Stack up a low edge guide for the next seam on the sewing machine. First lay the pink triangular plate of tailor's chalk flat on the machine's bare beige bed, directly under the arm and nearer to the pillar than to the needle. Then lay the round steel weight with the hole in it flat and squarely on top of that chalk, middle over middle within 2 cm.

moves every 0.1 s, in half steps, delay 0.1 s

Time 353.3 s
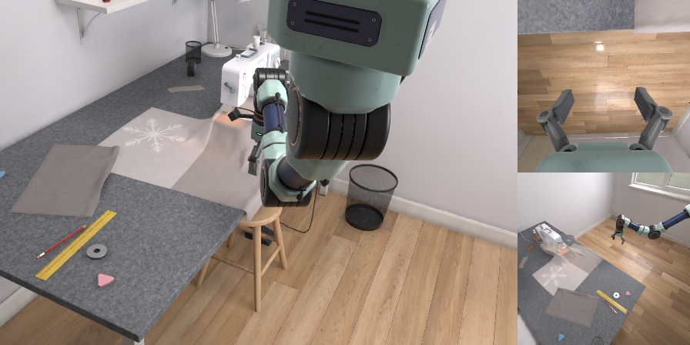C533 R517678529500600500543500590096e525642456

hold
R500504500
R500516500e500516500
R500530500e500532500
R500544500e500544500
R500552500e501546498
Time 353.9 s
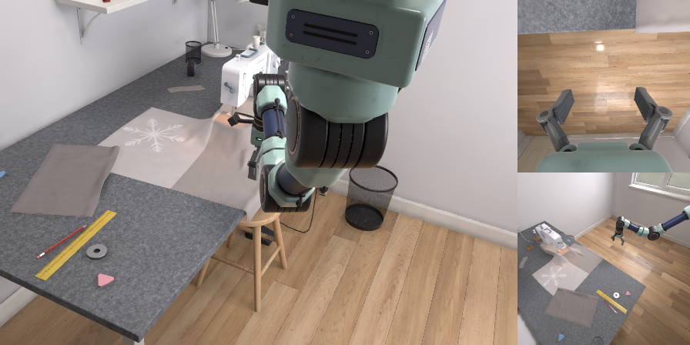C533 R518684529500600500543500590096e525647456

R500552500e501546498
R500548500e501544498
R499542502e500542500
R500544500e500544500
R500544500e500546500
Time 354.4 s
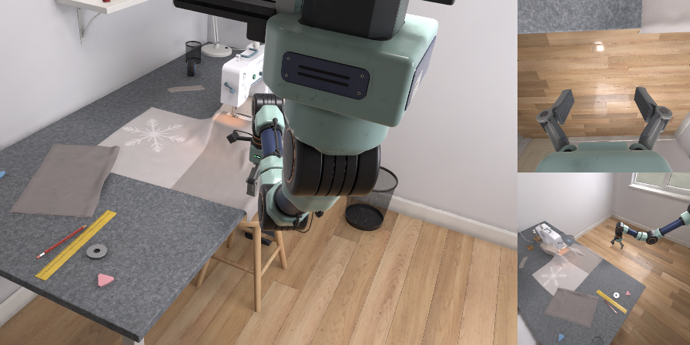C533 R517695529500600500543500590096e525657456

R500542500e500544500
R500540500e500542500
R500538500e500542500
R500532500e499542502
R500516500e499526502
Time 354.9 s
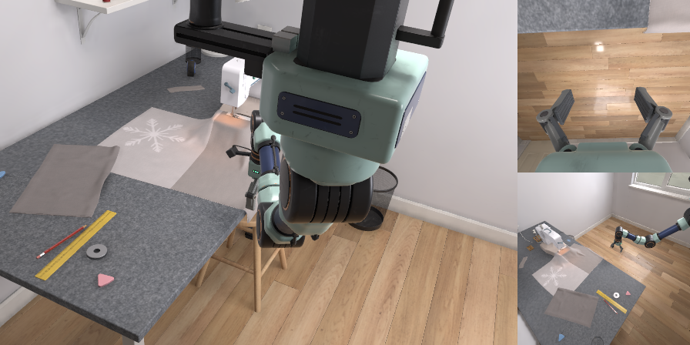C533 R518706529500600500543500590096e525668456

hold
hold
hold
hold
R499502498500500500466
R489504493501500502500
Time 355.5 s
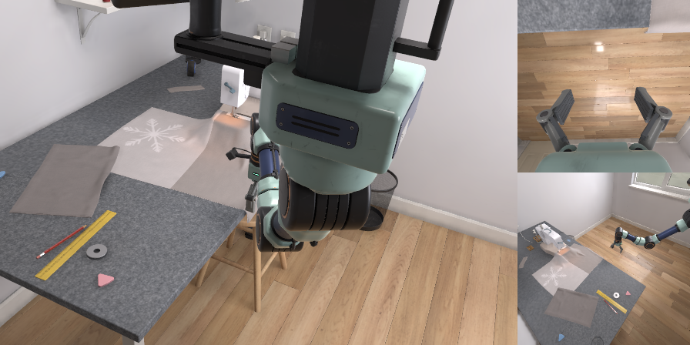C533 R518708529500600500543500590096e525672457

R476506488503498505500
R455510476504496509500
R435514463506496516500
R419520452509496521500
R410522448509494521500
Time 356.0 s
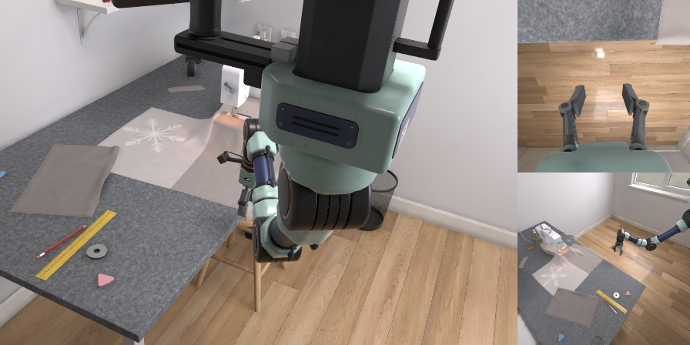C533 R509709524493600503542500591062e524676451

R403522446509492523500
R403520446508492525500
R403520446508494525500
R403522446508494525500
R403522446508494525500
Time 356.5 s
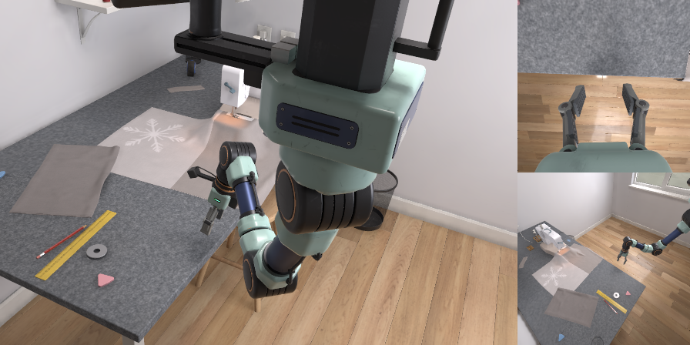C533 R484715510474596510536500593062e520685435

R405520444508494525500
R403520444508492525500
R403520446510492525500
R403522446508494525500
R407524445506494524500
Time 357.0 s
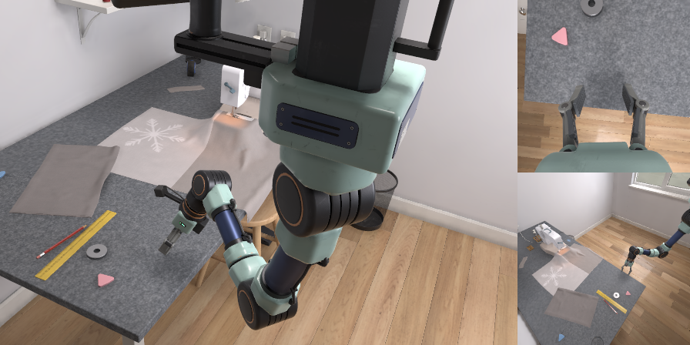C533 R459720496454587515531500595062e519690422

R408528447507494522500
R414530451505494520500
R426528458504496516500
R441524466503498513500
R462516478502498509500
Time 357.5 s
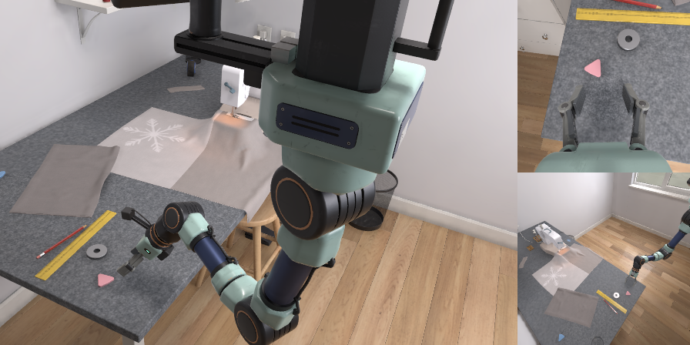C533 R436727483439577517526500597062e519691414

R479510486
R489506495501500502500
hold
hold
R500500500
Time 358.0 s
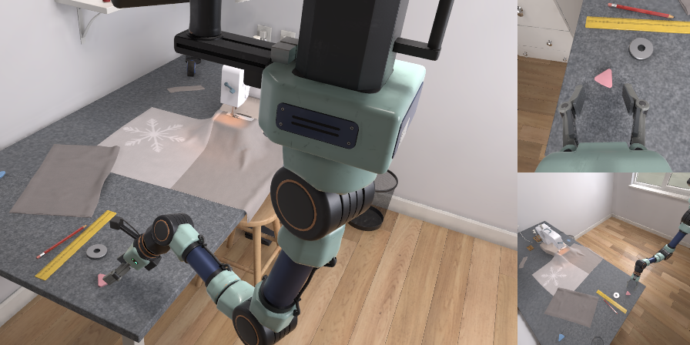C533 R430730479436575517526500597062e518692413

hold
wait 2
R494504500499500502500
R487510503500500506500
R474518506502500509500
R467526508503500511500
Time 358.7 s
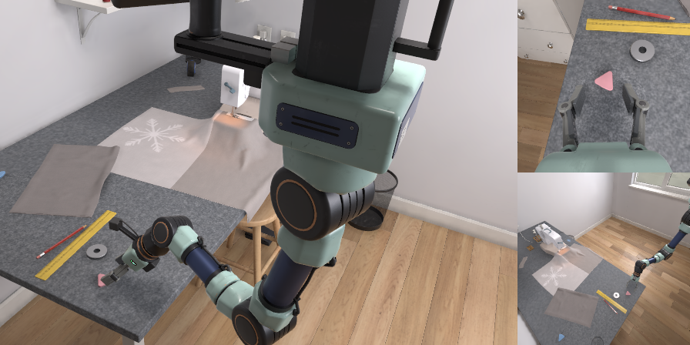C533 R428731480434573517526500597062e518691413

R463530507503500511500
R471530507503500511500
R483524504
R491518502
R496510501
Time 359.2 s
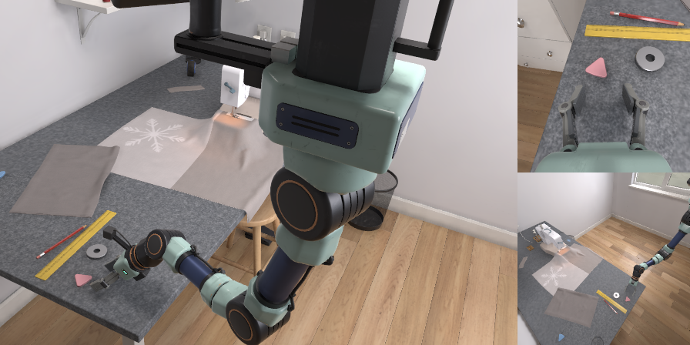C533 R420738481428567518525500597062e515690416

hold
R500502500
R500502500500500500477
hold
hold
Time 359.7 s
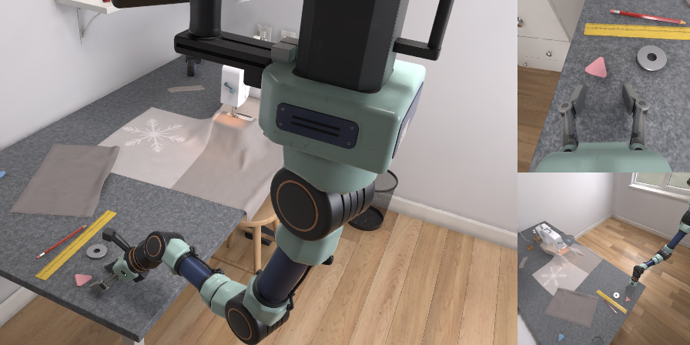C533 R420740481428567519525500597059e514690416

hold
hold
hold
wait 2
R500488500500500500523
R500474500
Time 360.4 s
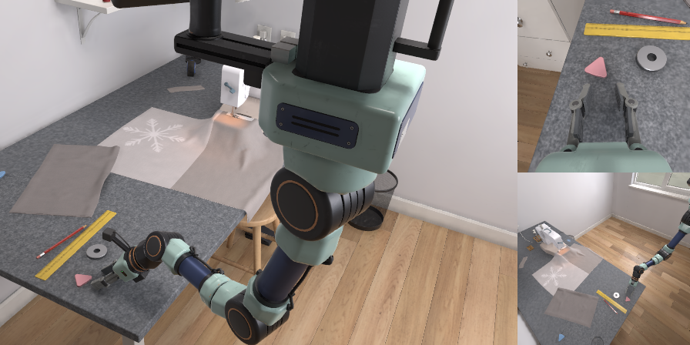C533 R420739481428567519525500597039e514690416

R492462498499492496500
R483458495499484489500
R474466497499480487500
R476482496499480489500
R485494496498484491500
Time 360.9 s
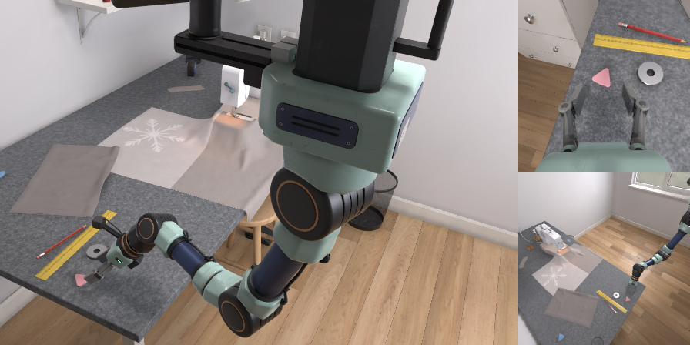C533 R416731481431572511515499599062e511689419

R490498497498490493500
R494498498
hold
hold
hold
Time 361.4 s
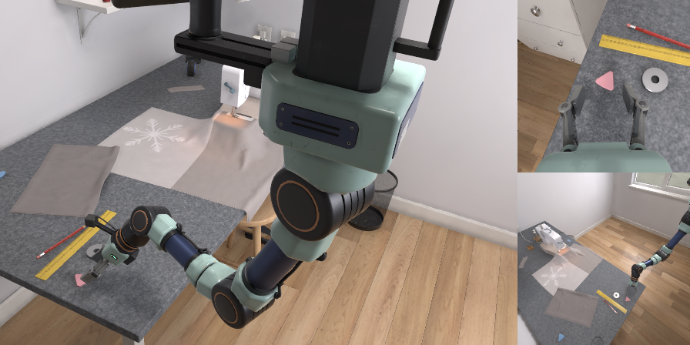C533 R415730480433574506509500600062e507687422

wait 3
R491508502501498504500
R481516503502500507500
R468528504501502511500
R462538503502500515500
R472536503501500513500
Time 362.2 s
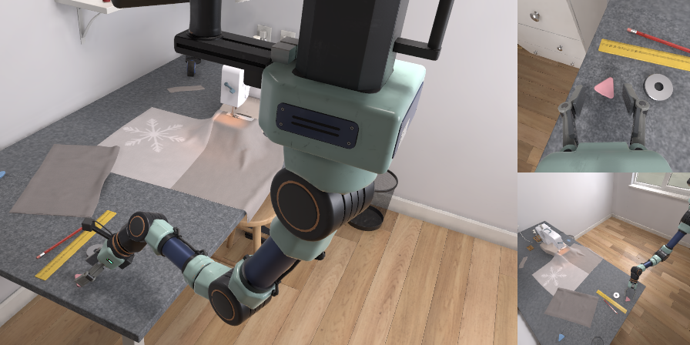C533 R408736481428569506508500600062e505686424

R487524501
R496514501
R498508499
R498502499
hold
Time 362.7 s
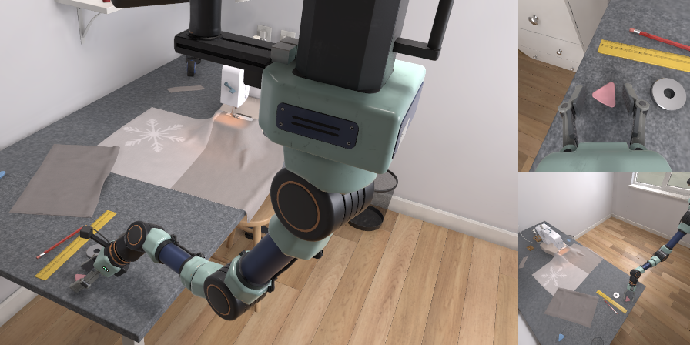C533 R407739481426567507509500600062e503685425

hold
R500500500500500500477
hold
hold
hold
